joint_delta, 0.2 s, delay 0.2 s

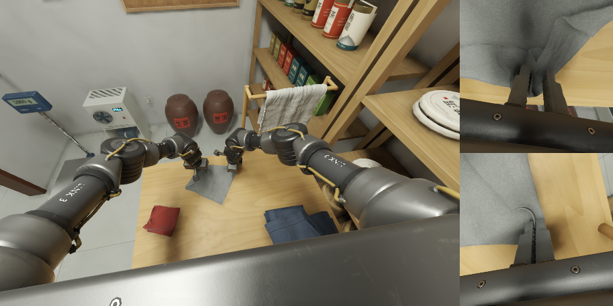R joints 62 1 -111 44 -48 -14 59, 592 -94 826, 21 0 -98, 95 -23 20, 2. L joints 65 0 -116 45 -44 -8 -53, 595 79 833, 19 -7 -98, 22 97 -2, 19. Torso joints 938. Base. Head -9 54. Camera 122 -11 1624, 58 -9 -81, -15 -99 0

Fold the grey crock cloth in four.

R500500500500500500500501 L519521510549484484515512 E499500
